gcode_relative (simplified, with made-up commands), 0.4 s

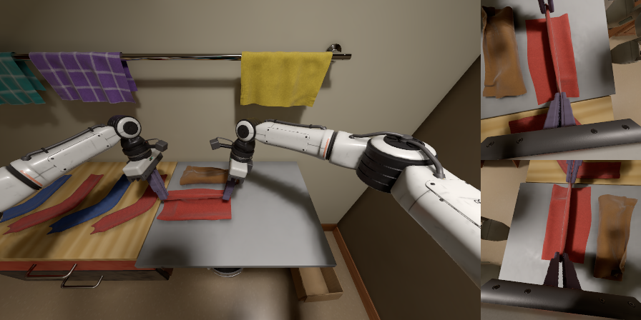R 498 50 821, -15 29 -94, 99 0 -16, 9. L 495 275 823, -16 -15 -98, -99 -1 16, 3. Base. Head 0 42. Camera 154 0 1299, 74 0 -67, 0 -100 0

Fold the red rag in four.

T1 G91 G1 X16.9 Y0.1 Z-29.2 A0.6 B0.9 C0.1 S7.0
T2 G91 G1 X17.0 Y0.4 Z-29.6 A0.0 B0.7 C0.3 S5.8
